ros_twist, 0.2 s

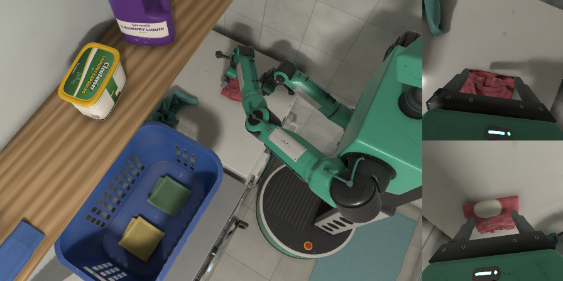R 503 -200 61, 40 3 -92, -9 100 -1, 86. L 664 -191 61, 31 2 -95, 9 -100 1, 107. Base. Camera 293 577 1403, 19 -31 -93, -87 -49 -2

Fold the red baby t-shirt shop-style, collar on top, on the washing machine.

right_twist: {linear: {x: 0.000, y: 0.000, z: 0.000}, angular: {x: 0.00, y: 0.00, z: 0.00}}
right_gripper: {position: 0.086}
left_twist: {linear: {x: 0.001, y: 0.000, z: -0.005}, angular: {x: 0.00, y: 0.00, z: 0.00}}
left_gripper: {position: 0.107}
cmd_vel: {linear: {x: 0.000, y: 0.000}, angular: {z: 0.00}}
